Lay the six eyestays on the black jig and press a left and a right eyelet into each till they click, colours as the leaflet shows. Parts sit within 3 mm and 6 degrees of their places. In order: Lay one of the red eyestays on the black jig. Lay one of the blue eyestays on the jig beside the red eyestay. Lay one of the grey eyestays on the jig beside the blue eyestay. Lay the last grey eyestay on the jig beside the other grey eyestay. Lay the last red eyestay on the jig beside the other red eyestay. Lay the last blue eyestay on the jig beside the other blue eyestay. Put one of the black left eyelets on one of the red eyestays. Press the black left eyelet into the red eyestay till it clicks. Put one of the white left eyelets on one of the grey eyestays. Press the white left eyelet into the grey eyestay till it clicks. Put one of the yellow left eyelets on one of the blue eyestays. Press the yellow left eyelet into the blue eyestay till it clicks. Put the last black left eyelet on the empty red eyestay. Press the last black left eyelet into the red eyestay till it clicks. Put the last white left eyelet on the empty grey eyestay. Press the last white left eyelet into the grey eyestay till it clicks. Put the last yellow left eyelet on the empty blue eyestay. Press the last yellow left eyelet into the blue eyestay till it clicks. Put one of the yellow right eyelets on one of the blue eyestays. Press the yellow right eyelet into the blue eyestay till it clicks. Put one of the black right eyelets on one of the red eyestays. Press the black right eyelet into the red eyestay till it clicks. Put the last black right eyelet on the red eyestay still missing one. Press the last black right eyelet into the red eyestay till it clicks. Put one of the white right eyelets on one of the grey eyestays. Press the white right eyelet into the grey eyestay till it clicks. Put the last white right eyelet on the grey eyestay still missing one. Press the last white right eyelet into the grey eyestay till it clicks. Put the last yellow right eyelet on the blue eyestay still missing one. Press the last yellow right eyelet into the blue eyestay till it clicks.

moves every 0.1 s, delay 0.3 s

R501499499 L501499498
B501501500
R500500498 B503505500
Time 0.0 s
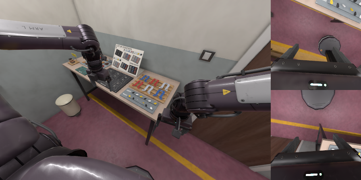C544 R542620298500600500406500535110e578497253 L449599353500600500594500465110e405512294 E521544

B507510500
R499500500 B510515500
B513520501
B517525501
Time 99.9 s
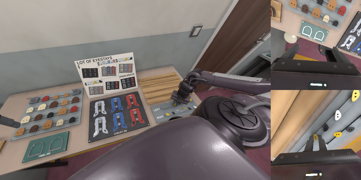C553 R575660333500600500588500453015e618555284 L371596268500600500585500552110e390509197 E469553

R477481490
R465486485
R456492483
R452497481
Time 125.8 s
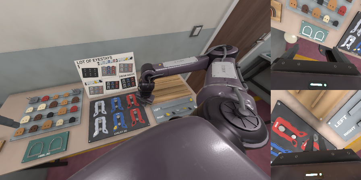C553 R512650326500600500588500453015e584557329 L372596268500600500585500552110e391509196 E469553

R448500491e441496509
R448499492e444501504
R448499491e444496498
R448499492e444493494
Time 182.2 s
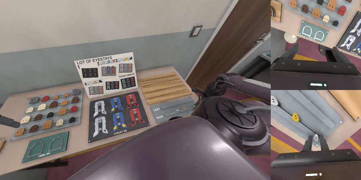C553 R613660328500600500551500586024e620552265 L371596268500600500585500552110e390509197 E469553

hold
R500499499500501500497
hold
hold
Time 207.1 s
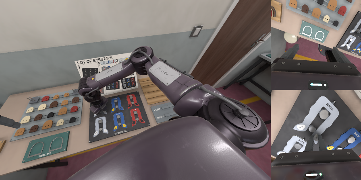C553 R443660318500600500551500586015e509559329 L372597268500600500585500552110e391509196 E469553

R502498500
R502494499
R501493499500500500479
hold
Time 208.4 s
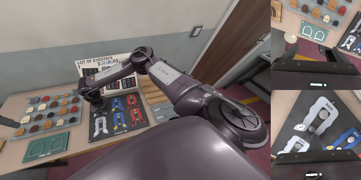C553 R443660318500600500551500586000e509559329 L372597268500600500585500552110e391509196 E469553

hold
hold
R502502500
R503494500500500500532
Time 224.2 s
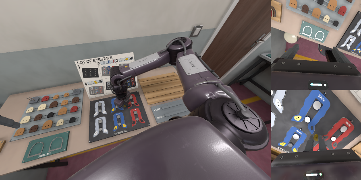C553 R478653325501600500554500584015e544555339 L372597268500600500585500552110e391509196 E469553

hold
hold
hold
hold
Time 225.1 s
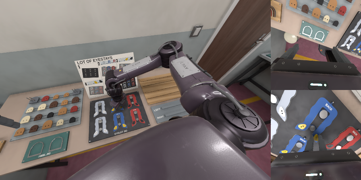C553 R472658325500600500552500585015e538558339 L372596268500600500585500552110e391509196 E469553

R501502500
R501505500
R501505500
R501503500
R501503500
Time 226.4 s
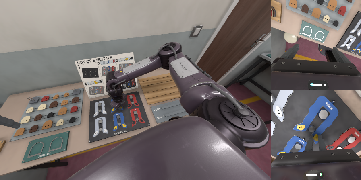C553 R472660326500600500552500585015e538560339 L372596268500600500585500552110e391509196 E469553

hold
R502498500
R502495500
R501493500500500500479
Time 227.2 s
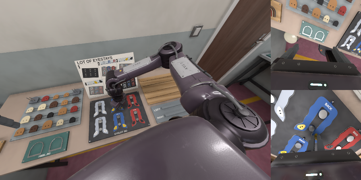C553 R472658326500600500552500585000e539559339 L372596267500600500585500552110e391509196 E469553

R501503500
R502504500
R502506500
R501507499
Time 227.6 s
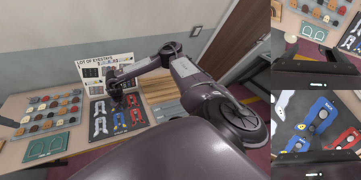C553 R472659326500600500552500585000e538559339 L372596268500600500585500552110e391509196 E469553

R502509499
R502510499
hold
hold
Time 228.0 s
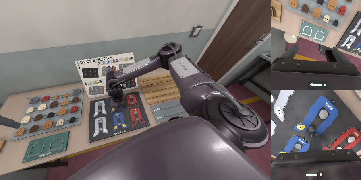C553 R472660326500600500552500585000e538560339 L372596268500600500585500552110e390509197 E469553

R502501499
R502492499500501500540
R502476499500501500540
R506463499500500500540e508477502
R518459499500500500540e518465501
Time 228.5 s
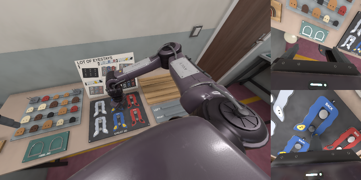C553 R472659326500600500552500585000e538560339 L372597268500600500585500552110e391509197 E469553

R531462499500500500540e527460498
R543472500500500500540e540471496
R551483501500500500540e549486493
R555490501499500500540
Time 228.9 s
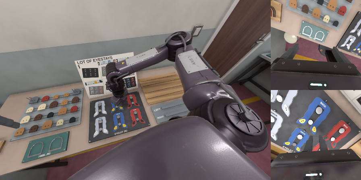C553 R478644326500600500553500585026e543550339 L372596267500600500585500552110e391509196 E469553

R556493501499500500540
R556495501500500499533
R555495500
R554495499
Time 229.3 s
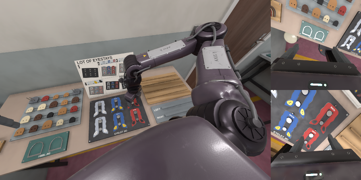C553 R500637326499600500553500585083e565542336 L372596268500600500585500552110e391509196 E469553

R550495500
R534497500500500500500
R517499499
R509499500
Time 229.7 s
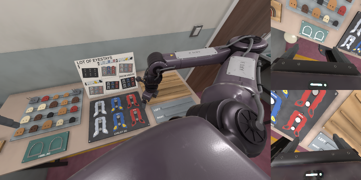C553 R523634327500600500553500585109e591547323 L372596268500600500585500552110e391509196 E469553

R508499500
R508498500
R510498500e504498495 Le499500502
R511498499e504497493
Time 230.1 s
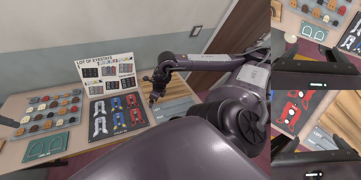C553 R531634327500600500552500585109e601551314 L371596268500600500585500552110e390509197 E469553

R509499499e504497494 Le500498503
R506500498
hold
hold
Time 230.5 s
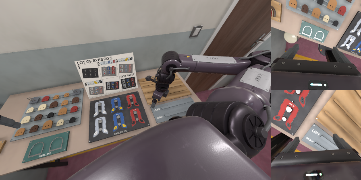C553 R535634327500600500552500585109e605553310 L371597268500600500585500552110e390510196 E469553

hold
hold
hold
hold
R500500498
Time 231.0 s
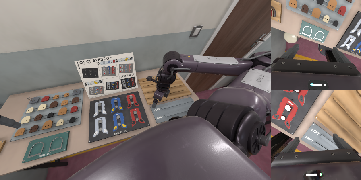C553 R536634327500600500553500585109e606553309 L371597268500600500585500552110e390509197 E469553

hold
hold
hold
hold
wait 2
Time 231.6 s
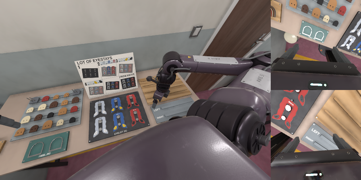C553 R536634327500600500552500585109e606553309 L371597268500600500585500552110e390509196 E469553

hold
hold
hold
hold
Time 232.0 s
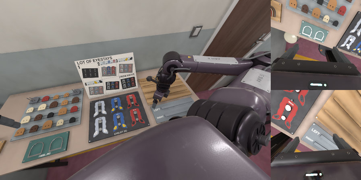C553 R536634327500600500553500585109e606553309 L371597268500600500585500552110e390509196 E469553

hold
hold
hold
hold
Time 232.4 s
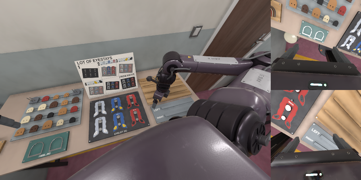C553 R536634327500600500553500585109e606553309 L371597268500600500585500552110e390509196 E469553

done
